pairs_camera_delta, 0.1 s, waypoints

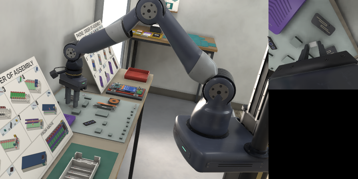R -259 53 1247, -13 91 38, -81 -32 49, 32. Base. Camera 584, 14 -91 -39

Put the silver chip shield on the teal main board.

position x=-1 y=+8 z=+2 | base forward=+0 left=-1 turn_left=+0.0
